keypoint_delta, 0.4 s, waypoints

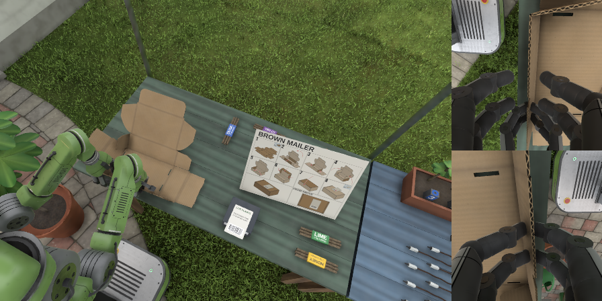R -329 1022 383, -15 98 9, -42 2 -91, 0, tips 18 -5 144, 18 7 145, -18 11 144, -18 -2 143. L -419 976 407, 17 98 -5, 38 -2 93, 28, tips 18 22 147, 18 -22 147, -18 -22 147, -18 22 146. Base. Camera 1079, 3 88 48, 100 -3 0

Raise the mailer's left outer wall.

R499502500502500499502500499t500526482i500459469m500471484r500534473 L502535506490500476510499524t500486495i500520493m500520493r500481493 B500500500
